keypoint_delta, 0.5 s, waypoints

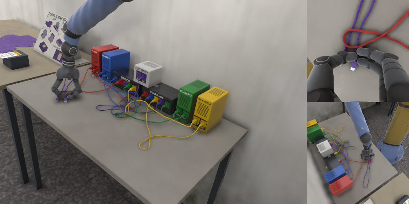R -380 668 1133, -10 99 -5, 89 11 43, 0, tips 0 -14 159, 15 6 160, -15 9 160. Base. Camera 673, 5 50 87, 99 -11 0

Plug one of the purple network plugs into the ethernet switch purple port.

R500491500496499499504500502t500506497i500496498m500495498 B500500500
